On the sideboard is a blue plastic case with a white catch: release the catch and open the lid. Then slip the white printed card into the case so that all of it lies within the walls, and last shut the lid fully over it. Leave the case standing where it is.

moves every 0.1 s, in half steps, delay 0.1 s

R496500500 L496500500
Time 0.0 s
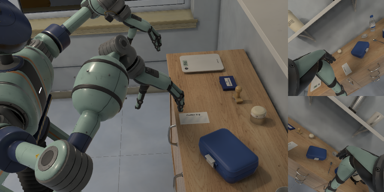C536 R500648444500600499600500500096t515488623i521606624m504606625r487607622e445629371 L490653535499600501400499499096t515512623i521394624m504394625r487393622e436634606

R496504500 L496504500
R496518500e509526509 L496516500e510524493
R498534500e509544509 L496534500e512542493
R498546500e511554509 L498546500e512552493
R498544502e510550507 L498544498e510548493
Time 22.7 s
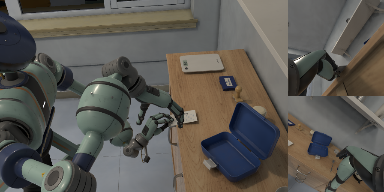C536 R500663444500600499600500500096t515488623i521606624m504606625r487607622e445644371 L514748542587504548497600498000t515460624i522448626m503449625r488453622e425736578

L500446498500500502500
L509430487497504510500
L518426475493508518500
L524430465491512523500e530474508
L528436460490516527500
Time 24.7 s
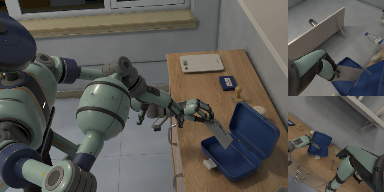C536 R500663444500600499600500500096t515488623i521606624m504606625r487607622e445644371 L551711493582556490449580533000t515460624i521450626m503449625r488453622e454707575

L541504448514532499500t502485495m501505498
L533504458512526501500
L524502471508520500500
L511502485
L500500498502504500500
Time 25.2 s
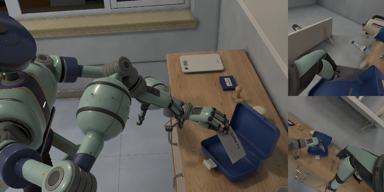C536 R500663444500600499600500500096t515488623i521606624m504606625r487607622e445644371 L561712481578558476460576552000t515460624i521450626m504449626r488453622e460700569

hold
hold
L500522500
L504544500
L502556500
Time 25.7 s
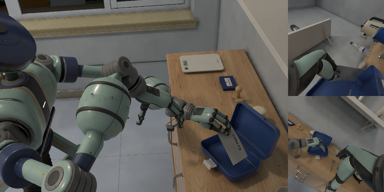C536 R500663444500600499600500500096t515488623i521606624m504606625r487607622e445644371 L561714481578558475460575552000t515460624i521450626m504449626r488453622e459701568

L502552502
L500542502498498498500e488542465
L498526502e494530468
L496510502e498518474
Le501510478
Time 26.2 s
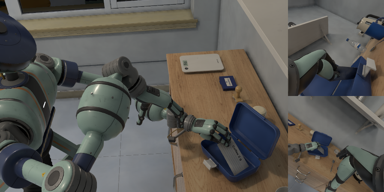C536 R500663444500600499600500500096t515488623i521606624m504606625r487607622e445644371 L562728481578558476460576552000t515460624i521450626m504449626r488453622e455712564

L496496500
hold
hold
hold
L498492500
hold
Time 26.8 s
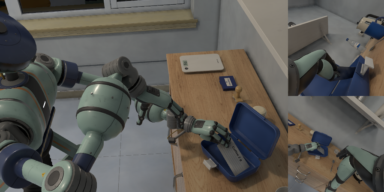C536 R500663444500600499600500500096t515488623i521606624m504606625r487607622e445644371 L562728481578558476460576552000t515460624i521450626m504449626r488453622e455713563

hold
hold
L496494502502502500500t501492497i499504498m500503498
L494496504t499500500i500499500m500501500
Lt500501500m500499500r500499500
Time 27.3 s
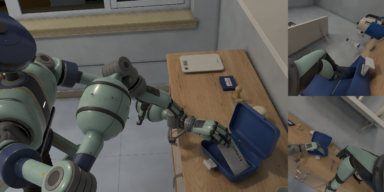C536 R500663444500600499600500500096t515488623i521606624m504606625r487607622e445644371 L562728481578558475460575552000t515460625i521450625m504449626r488453622e456712564

hold
L496496502502500502500t501500500i500497501m500499500r500498500
L496498504504500502500i500495502m500498500r500498500
L494498506504500502500t500503499i500491500m500495499r500494500
L492500506504500502500t500507499i500490499m500492499r500492500
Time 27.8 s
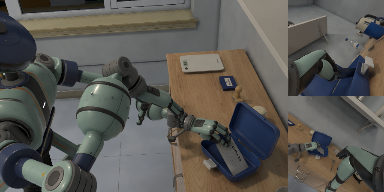C536 R500663444500600499600500500096t515488623i521606624m504606625r487607622e445644371 L562728482577559476460574554000t515463625i521448626m504447626r488451622e456710565

L492500506506500502500t500510500i500488500m500490500r500489500
L492500506506500504500t500511500i500489500m500489500r500487500
L492502508506500504500t500511500i500490500m500489500r500485500
L491502509506500504500t500511500i500490500m500489500r500490500
L489500509506500504500t500511500i500489500m500490500r500489500
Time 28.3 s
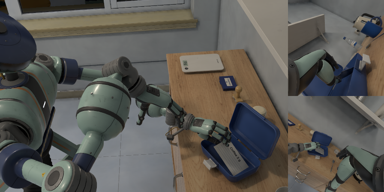C536 R500663444500600499600500500096t515488623i521606624m504606625r487607622e445644371 L560730484575563479457570557031t515477624i521431625m504430625r488432622e458704569

L489496511506500504500t500511500i500489500m500490500r500488500
L487494513506500504500t500512500i500489500m500489500r500487500
L487492513504500502500i500492500r500490500
L491494509t500504500m500495500r500494500
hold
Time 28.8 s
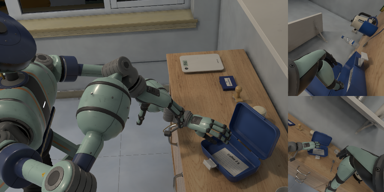C536 R500663444500600499600500500096t515488623i521606624m504606625r487607622e445644371 L558729487573566482455566560063t515493625i521415626m504415625r488415622e458699573

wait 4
L496498500
hold
hold
L496498500
hold
L496492500
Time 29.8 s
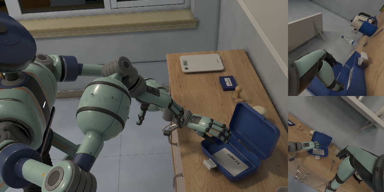C536 R500663444500600499600500500096t515488623i521606624m504606625r487607622e445644371 L557729487573567482455566560064t515493624i521414626m504414625r488413622e458699573

L494466504
L495436510500496502500
L505428514498488508500
L515436517493482514500
L525450516489476517500
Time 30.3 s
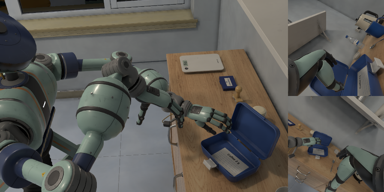C536 R500663444500600499600500500096t515488623i521606624m504606625r487607622e445644371 L559716490570570486447565555064t515493624i521414626m504414625r488413622e461687575

L529460514489474519500
L529468514491474519500
L527468516491472517500e521464455
L527468516489472517500e519468453
L527466514489474517500e521470445
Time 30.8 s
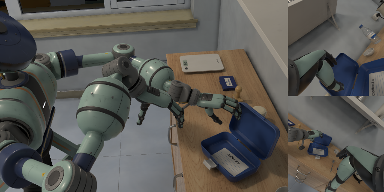C536 R500663444500600499600500500096t515488623i521606624m504606625r487607622e445644371 L567707495559580494424558531064t515493624i521414626m504414625r488413622e465676568

L529468516491474519500
L529468516491474519500
L537474520489474517500
L545478525491476515500
L548494529495484510500
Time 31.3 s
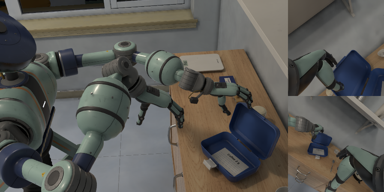C536 R500663444500600499600500500096t515488623i521606624m504606625r487607622e445643371 L578700500545589499411545506064t515493624i521414626m504414625r488413622e469669556

L546512527498494504500
L527534520
L506548508
L494544502
L488528499
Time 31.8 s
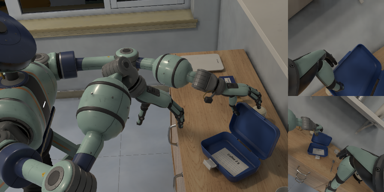C536 R500663444500600499600500500096t515488623i521606624m504606625r487607622e445643371 L586709504543590499410543503064t515493624i521414626m504414625r488413622e469673549

L480506495
L471490490
L463482486500500496500e498496504
L459480481500500492500
L460484466498500492500
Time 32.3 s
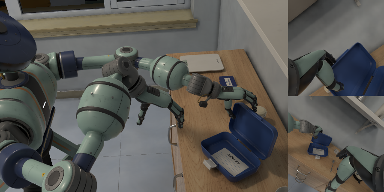C536 R500663444500600499600500500096t515488623i521606624m504606625r487607622e445644371 L579708501546589499411546503064t515493624i521414626m504414625r488413622e469673555

L463488452498500492500
L465496448500496494500
L469500448500492496500
L473502450500490496500
L473502452500488496500e504506440
